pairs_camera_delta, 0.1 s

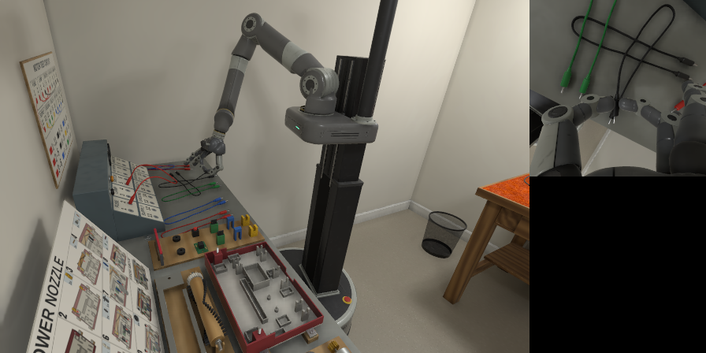R -280 -22 1341, -34 92 18, -81 -39 44, 5, tips 0 -16 158, 30 110 168, 0 12 160, -30 110 168. Base. Camera 609, 6 -90 -43

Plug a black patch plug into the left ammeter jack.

position x=-9 y=-14 z=+5 rotation rx=-1.6 ry=-5.7 rz=-3.4 grip=-5 thumb thumb_x=+0 thumb_y=+3 thumb_z=-1 index index_x=+0 index_y=-3 index_z=+2 middle middle_x=+0 middle_y=-4 middle_z=-2 ring ring_x=+0 ring_y=-3 ring_z=+2 | base forward=+0 left=+0 turn_left=+0.0
